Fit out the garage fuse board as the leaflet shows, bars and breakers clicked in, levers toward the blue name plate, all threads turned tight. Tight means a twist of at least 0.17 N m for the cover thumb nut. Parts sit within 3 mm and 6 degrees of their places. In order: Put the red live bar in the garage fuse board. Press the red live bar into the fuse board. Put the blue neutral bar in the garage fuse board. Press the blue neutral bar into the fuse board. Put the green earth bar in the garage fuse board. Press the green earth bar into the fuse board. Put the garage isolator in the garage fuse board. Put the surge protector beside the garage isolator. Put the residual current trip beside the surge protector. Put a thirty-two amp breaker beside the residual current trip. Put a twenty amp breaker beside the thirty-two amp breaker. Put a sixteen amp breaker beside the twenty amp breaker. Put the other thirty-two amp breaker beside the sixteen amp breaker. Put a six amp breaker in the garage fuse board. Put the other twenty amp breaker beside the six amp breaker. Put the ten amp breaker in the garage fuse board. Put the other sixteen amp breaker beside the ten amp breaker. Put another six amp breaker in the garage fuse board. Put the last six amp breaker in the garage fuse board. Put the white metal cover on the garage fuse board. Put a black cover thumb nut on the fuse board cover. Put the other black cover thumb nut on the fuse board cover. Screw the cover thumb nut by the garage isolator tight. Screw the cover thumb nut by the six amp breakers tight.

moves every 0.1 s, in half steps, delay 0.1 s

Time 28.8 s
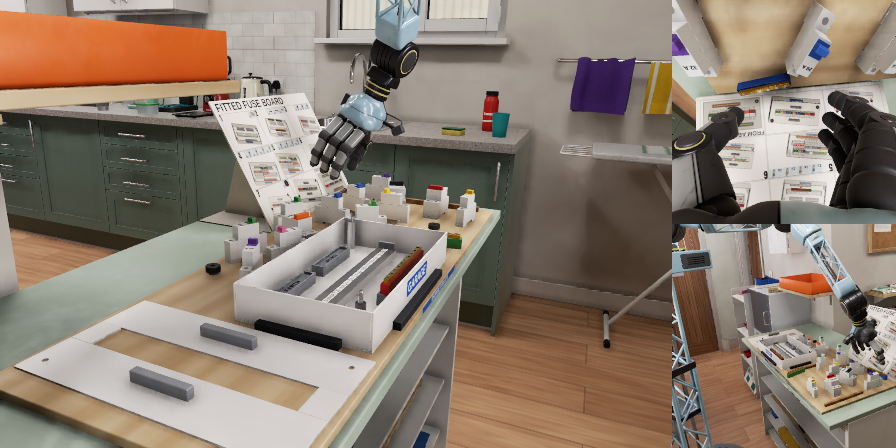C517 R503561577458590510453487413109t500433676i530566678m500565679r470565679e541413495

R493544523
R497534507
R497518499501500502500
R499508498
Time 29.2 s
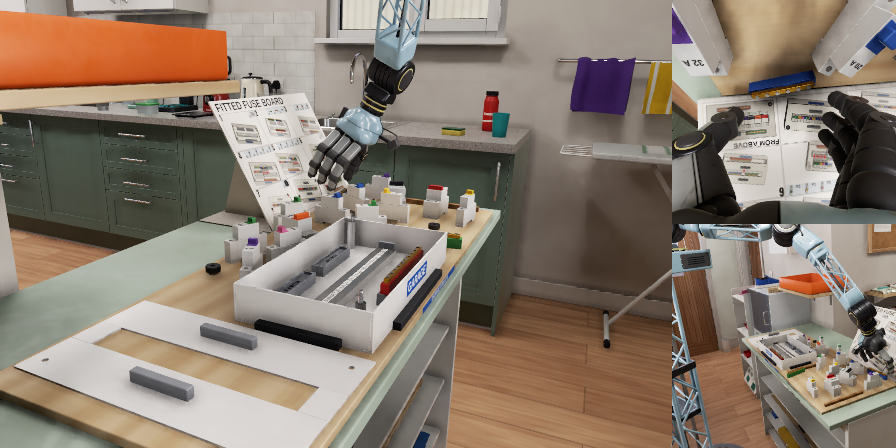C517 R502569582456589510453487413109t500433676i530566678m500565679r470565679e544423496

R499502498
hold
hold
hold
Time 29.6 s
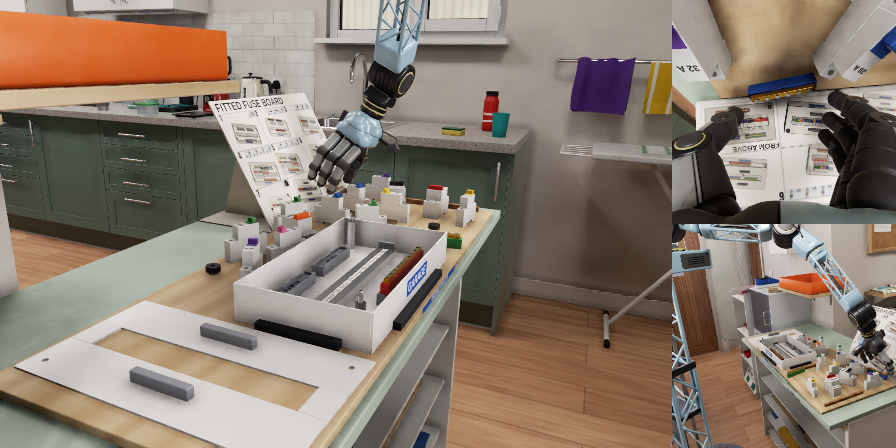C517 R502570581456589510453487413109t500433676i530566678m500565679r470565679e544423496

R500510500
R500520500501500502500
R500534500
R498536501500500504500
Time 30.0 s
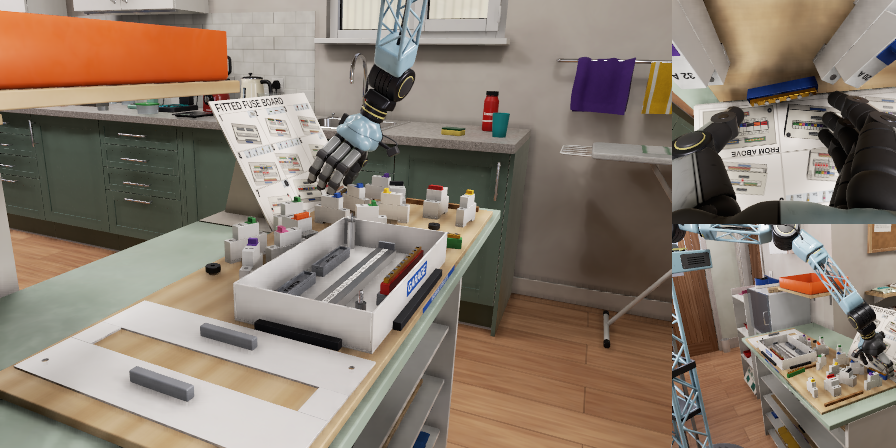C517 R502573582456589510453487413109t500433676i530566678m500565679r470565679e545426497

R500532500
R503520501
R500508500
hold
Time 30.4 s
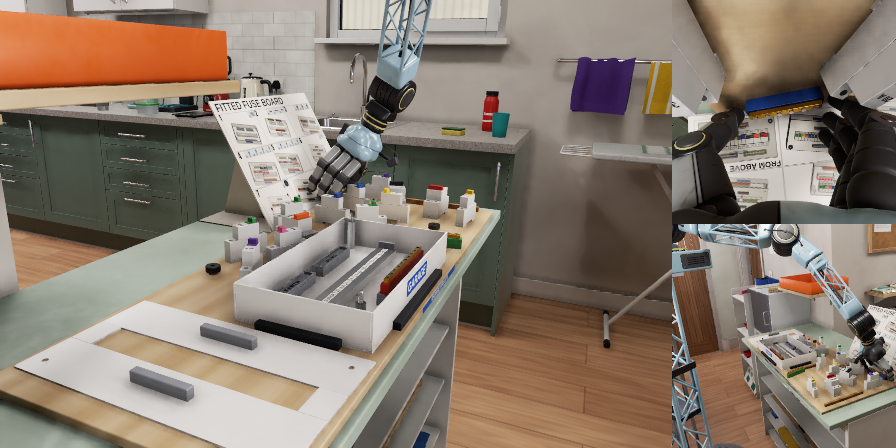C517 R502578582454588511454486412109t500433676i530566678m500565679r470566678e547431497

Rt500499500
R500504500
R500504500498500501500r500500499
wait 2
Rt500506500i500485500
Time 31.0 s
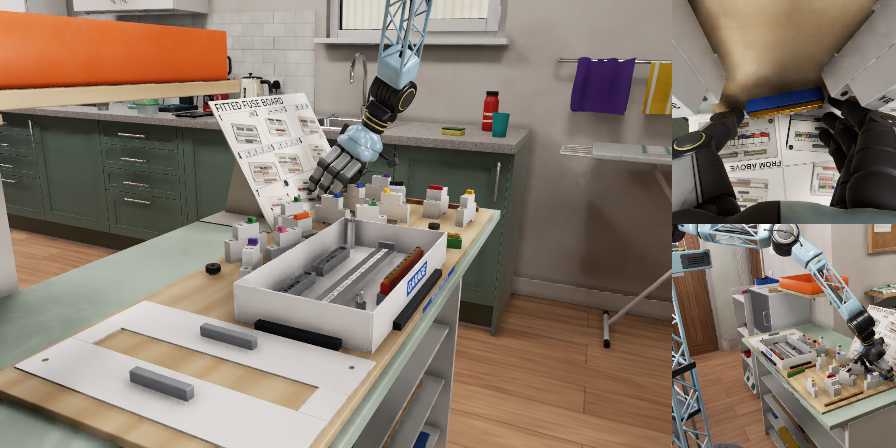C517 R502578582454588511454487412109t500433676i530566678m500565679r470565678e547431497

Rt500517499
Rt500521500
Rt500523500i500493500
Rt500524499i500488500
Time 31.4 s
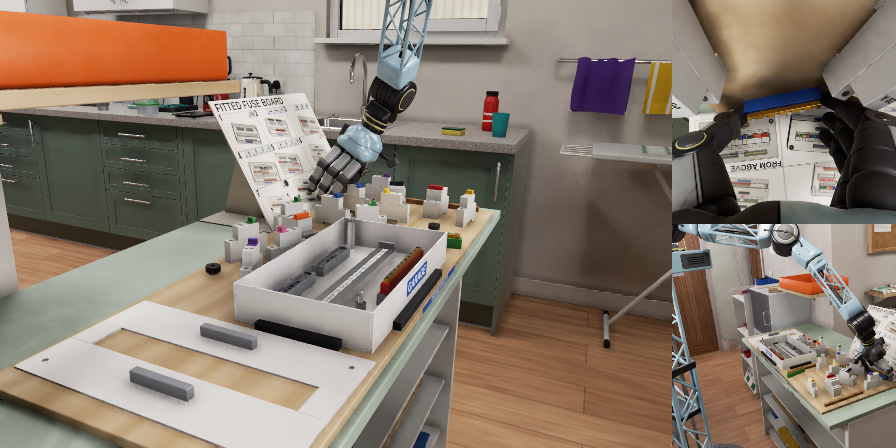C517 R502578582454588511454487412100t500442676i530557678m500565679r470566677e547431497

Rt500522498i500483500
Rt500519497i500483499
Rt500514497
Rt500509498i500481500
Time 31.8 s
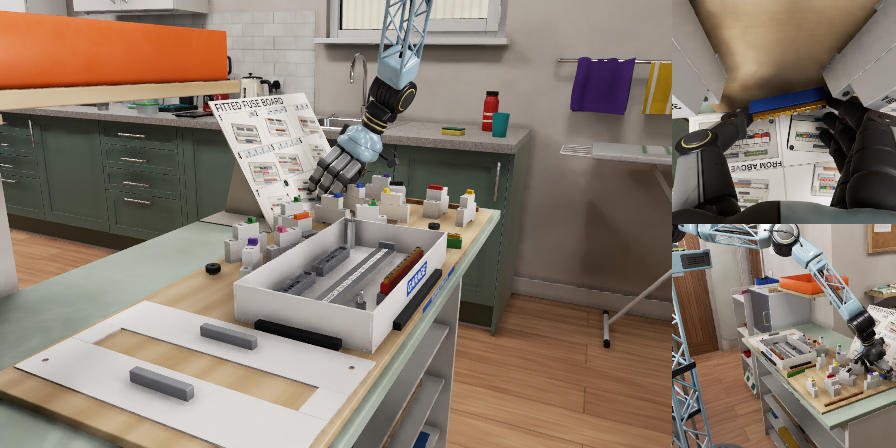C517 R502578582454588511454487412094t500448676i530562678m500565679r470566677e547431497

Rt500503499
hold
Rt500493501
Rt500490502
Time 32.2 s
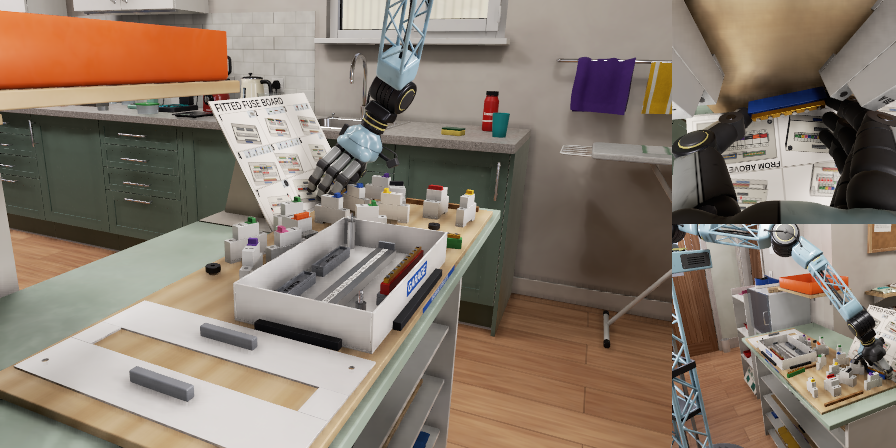C517 R501578581454588510454486412097t500444675i530559678m500565679r470565677e547431497

R501496502t500489502
R501486502t500494502i500486500
R502464499t500502501i500488499
R501434497502498499500t500512500i500490499
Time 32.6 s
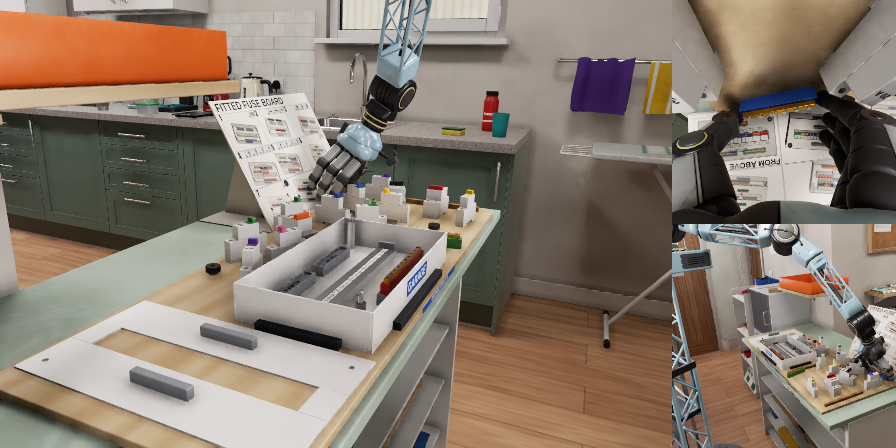C517 R502575582454588510454486412110t500432677i530547679m500565679r470565677e546428497

R498408489502492496500t500517499
R499400479505486492500t500518499
R499408465507476489500t500519499
R499426449511466484500t500520498e456412459
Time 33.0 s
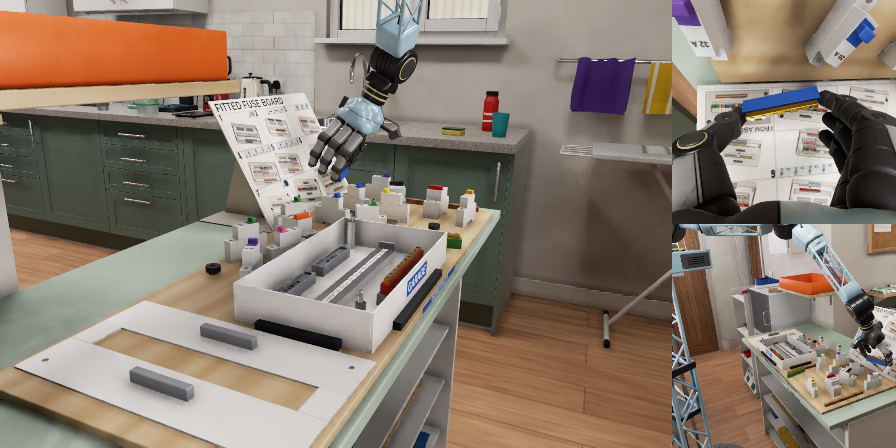C517 R502557578456589510461491408103t500439676i530553679m500565679r470565677e539409494

R498446428512452478500e452424450
R497464412516440473500e444436436
R498472402517432471500e437448426
R499480392514426470500e434462416
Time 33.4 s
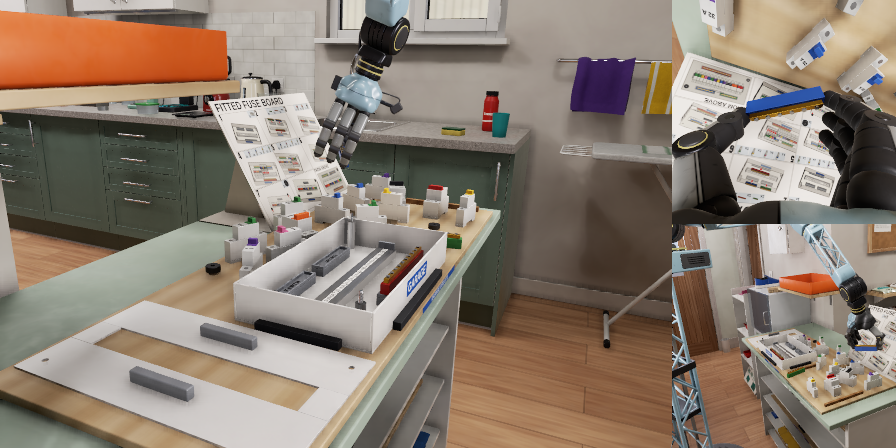C517 R502549562468595506498506400098t500443675i530557679m500565679r470565677e529395482

R498476391511422469500e438460412
R497478389508420471500e441466409
R497478389505420471500e446470409
R499478390501420471500e449476407
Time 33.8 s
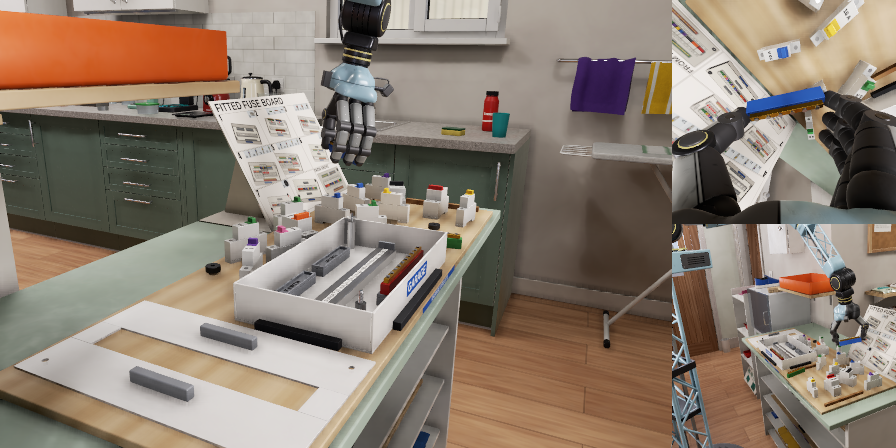C517 R502544540485599500551508415098t500443675i530557679m500565679r470565677e518387465

R498478391497418473500e456478410
R499480390494418475500e460482414
R498478391491418475500e465480413
R498480391488418477500e469484416
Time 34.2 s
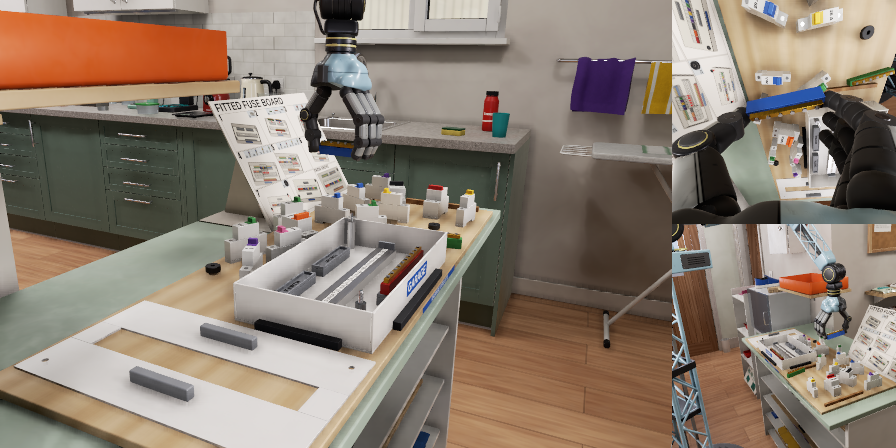C517 R502540519503600494589495455098t500443675i530557679m500565679r470565677e510382449

R498480391483418477500e474486420
R498480391480420479500
R499480392478422480500
R497480393475422483500
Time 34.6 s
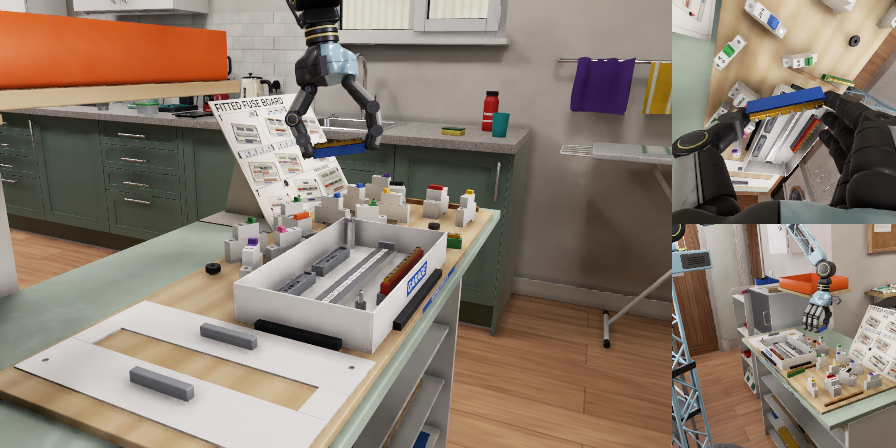C517 R502536497521597489597480510098t500443675i530557679m500565679r470565677e506378434

R496482396471426483500
R496484403470432486500
R498500414473440486500
R497520424474448488500e485532460
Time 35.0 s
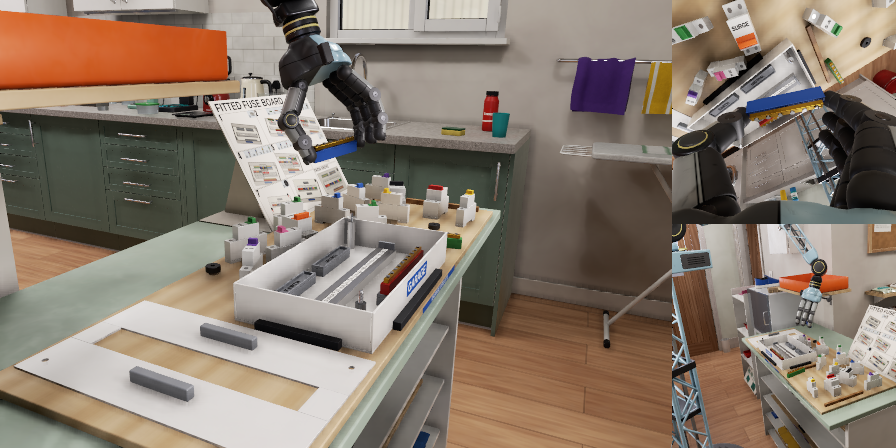C517 R502533478536592485579478557098t500443675i530557679m500565679r470565677e504376424

R499548434478458490500e481558465
R498570452481470496500e482572483
R500584467486480497500e487576501
R502590480492488498500
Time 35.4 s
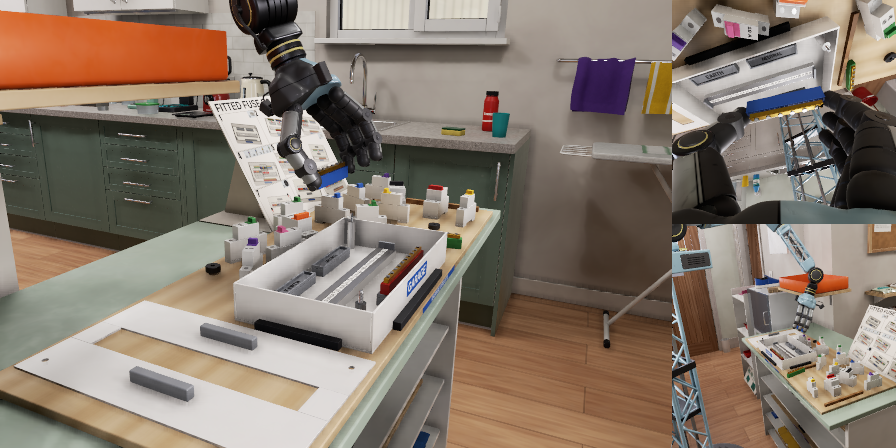C517 R502546467544588483562484577098t500443675i530557679m500565679r470565677e500390419

R500590488494492499500
R499586494
R498578497
R500568500
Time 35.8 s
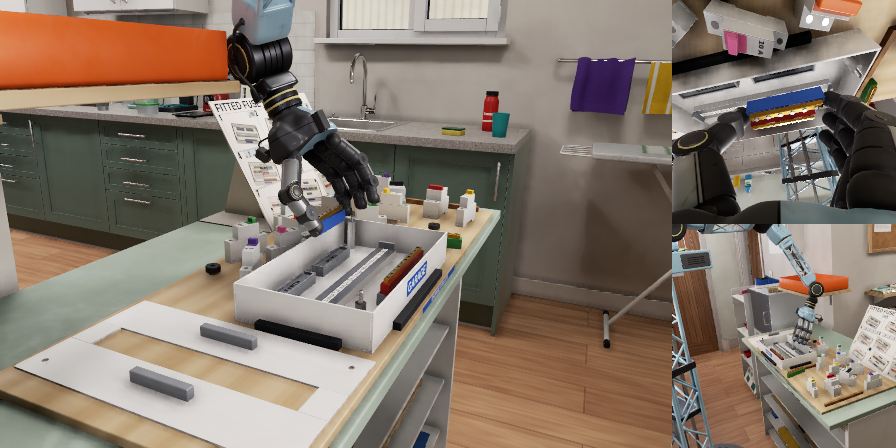C517 R502563465546587482559485579098t500443675i530557679m500565679r470565677e500406422

R500552500
R500534500
R500518500
hold
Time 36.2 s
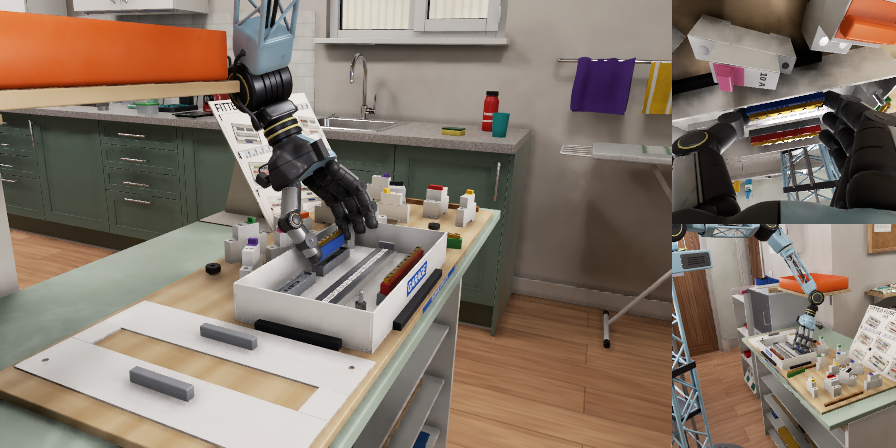C517 R502571465546587482559485579098t500443675i530557679m500565679r470565677e500413423

R500500500501500502500
hold
hold
hold
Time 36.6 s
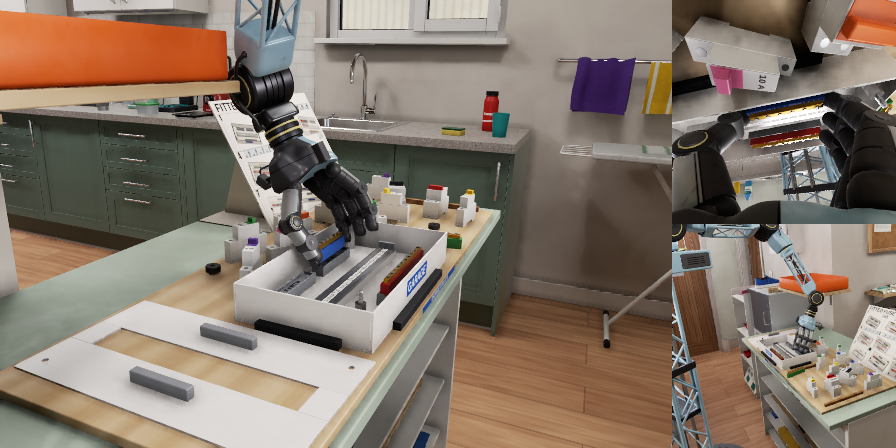C517 R502571465545587482559485579098t500443675i530557679m500565679r470565677e500413423

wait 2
R504502502
R509504504
R509508504
R504508502
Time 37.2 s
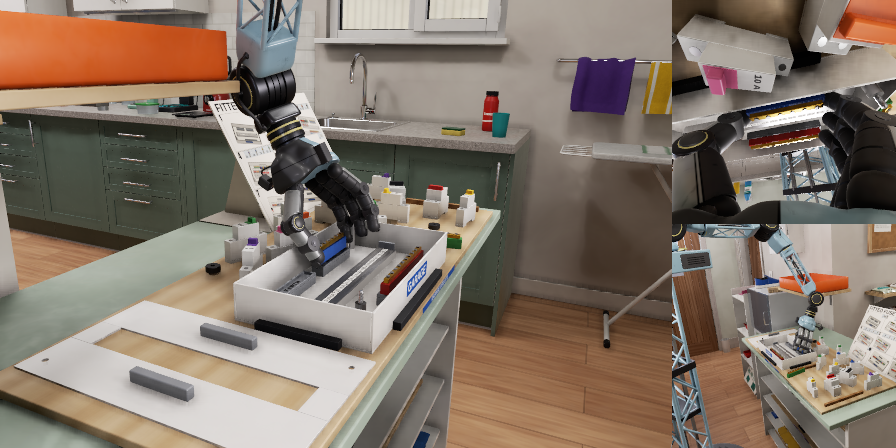C517 R503572466545587482559485579098t500443675i530557679m500565679r470565677e500413423

R500506500
hold
R500502500
hold
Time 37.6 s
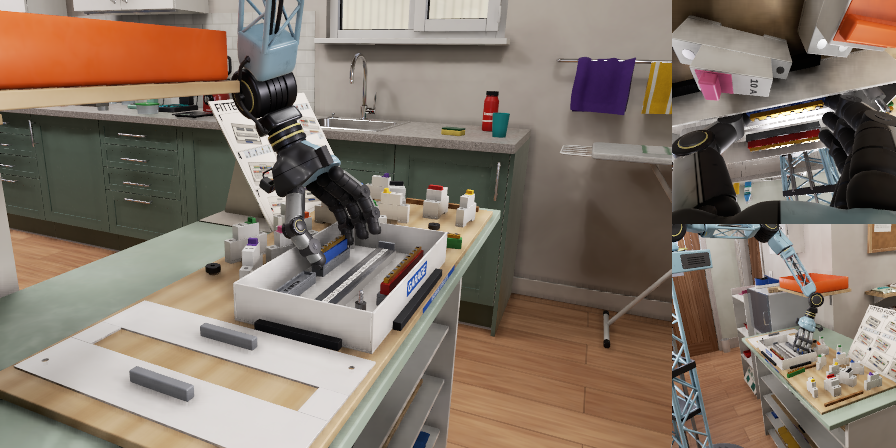C517 R503573466545587482559485579098t500444675i530557679m500565679r470565677e500414424

hold
R500500500499500498500
hold
hold
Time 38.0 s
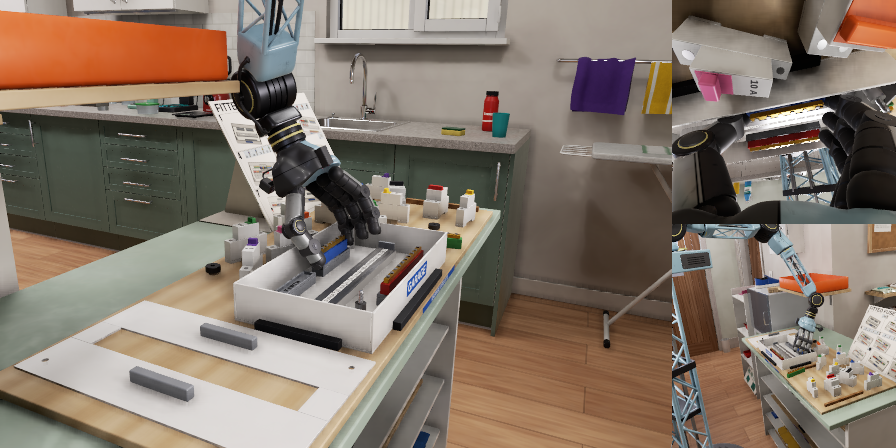C517 R503573466546587482559485579098t500444675i530557679m500565679r470565677e500415424

hold
Rt500499500i500491500
Rt500499500i500499500
Ri500501500r500501500
Rm500501500
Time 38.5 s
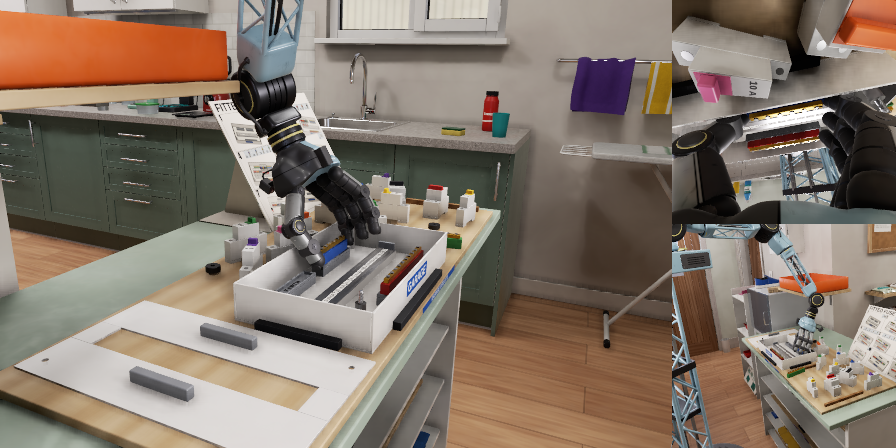C517 R503573466546587482559485579100t500441675i530558679m500565679r470566677e500415424

Rt500501500i500501500m500502500r500502500
Rt500499500i500501500m500503500r500502500
Rt500498500i500502500r500502500
Rt500497500i500502500m500501500r500501500
Rt500498500m500499500r500499500
Rt500495501i500503500r500498501
